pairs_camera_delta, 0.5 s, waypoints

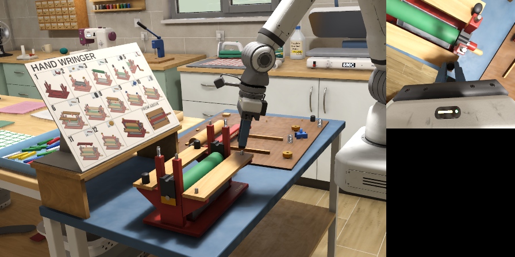R 132 30 1130, -15 94 30, 0 -30 95, 18. Base. Camera 528, -6 -95 -30

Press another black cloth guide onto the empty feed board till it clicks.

position x=+0 y=+13 z=+5 grip=-18 | base forward=+0 left=+0 turn_left=+0.0
